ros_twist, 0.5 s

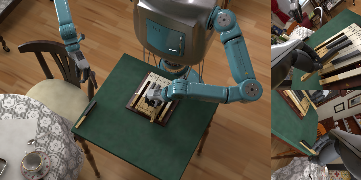R 477 -266 922, 41 -3 -91, 32 94 12, 22, tips 15 28 124, 21 65 125, 4 65 125. L 421 99 896, 0 2 -100, -24 97 2, 7, tips 15 -35 125, 21 -57 126, 4 -57 125. Base. Camera 1110 453 2406, -41 -27 -87, -49 87 -4

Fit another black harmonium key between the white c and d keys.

right_twist: {linear: {x: 0.000, y: 0.000, z: 0.000}, angular: {x: 0.00, y: 0.00, z: 0.00}}
right_gripper: {position: 0.022}
right_thumb: {thumb_x: 0.000, thumb_y: 0.000, thumb_z: 0.000}
right_index: {index_x: 0.000, index_y: 0.000, index_z: 0.000}
right_middle: {middle_x: 0.000, middle_y: 0.000, middle_z: 0.000}
left_twist: {linear: {x: -0.078, y: 0.047, z: -0.021}, angular: {x: 0.00, y: 0.00, z: -0.44}}
left_gripper: {position: 0.000}
left_thumb: {thumb_x: 0.000, thumb_y: 0.000, thumb_z: 0.000}
left_index: {index_x: 0.000, index_y: 0.000, index_z: 0.000}
left_middle: {middle_x: 0.000, middle_y: 0.000, middle_z: 0.000}
cmd_vel: {linear: {x: 0.000, y: 0.000}, angular: {z: 0.000}}
